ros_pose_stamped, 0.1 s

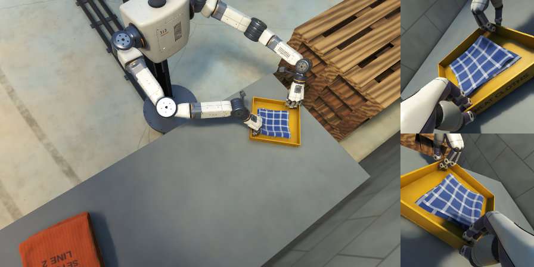R 674 63 839, 0 1 -100, 80 60 1, 0, tips 15 39 124, 21 52 125, 5 52 126, -12 53 122, -27 53 109. L 710 323 835, 0 0 -100, -62 79 0, 0, tips 16 -40 125, 21 -53 125, 4 -53 125, -13 -53 122, -28 -52 110. Base. Camera 878 -531 2006, -28 29 -91, 68 73 2
right_pose: {position: {x: 0.6738, y: 0.0632, z: 0.8389}, orientation: {x: 0.445, y: 0.896, z: 0.003, w: 0.000}}
right_gripper: {position: 0.0000}
right_thumb: {thumb_x: 0.0153, thumb_y: 0.0389, thumb_z: 0.1243}
right_index: {index_x: 0.0211, index_y: 0.0520, index_z: 0.1245}
right_middle: {middle_x: 0.0053, middle_y: 0.0523, middle_z: 0.1257}
right_ring: {ring_x: -0.0124, ring_y: 0.0528, ring_z: 0.1218}
right_little: {little_x: -0.0269, little_y: 0.0528, little_z: 0.1095}
left_pose: {position: {x: 0.7104, y: 0.3231, z: 0.8349}, orientation: {x: 0.325, y: -0.946, z: 0.002, w: 0.001}}
left_gripper: {position: 0.0000}
left_thumb: {thumb_x: 0.0158, thumb_y: -0.0401, thumb_z: 0.1248}
left_index: {index_x: 0.0210, index_y: -0.0530, index_z: 0.1254}
left_middle: {middle_x: 0.0041, middle_y: -0.0533, middle_z: 0.1252}
left_ring: {ring_x: -0.0129, ring_y: -0.0535, ring_z: 0.1216}
left_little: {little_x: -0.0280, little_y: -0.0525, little_z: 0.1096}
base: {forward: 0.0000, left: 0.0000, turn_left: 0.000}

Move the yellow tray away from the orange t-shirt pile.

right_pose: {position: {x: 0.6730, y: 0.0629, z: 0.8376}, orientation: {x: 0.451, y: 0.893, z: 0.004, w: 0.002}}
right_thumb: {thumb_x: 0.0175, thumb_y: 0.0721, thumb_z: 0.1073}
right_index: {index_x: 0.0202, index_y: 0.0428, index_z: 0.1205}
right_middle: {middle_x: 0.0051, middle_y: 0.0421, middle_z: 0.1205}
right_ring: {ring_x: -0.0113, ring_y: 0.0458, ring_z: 0.1190}
right_little: {little_x: -0.0244, little_y: 0.0469, little_z: 0.1071}
left_pose: {position: {x: 0.7109, y: 0.3232, z: 0.8342}, orientation: {x: 0.326, y: -0.945, z: 0.002, w: 0.001}}
left_thumb: {thumb_x: 0.0186, thumb_y: -0.0757, thumb_z: 0.1060}
left_index: {index_x: 0.0199, index_y: -0.0385, index_z: 0.1194}
left_middle: {middle_x: 0.0044, middle_y: -0.0450, middle_z: 0.1207}
left_ring: {ring_x: -0.0117, ring_y: -0.0501, ring_z: 0.1206}
left_little: {little_x: -0.0259, little_y: -0.0482, little_z: 0.1079}
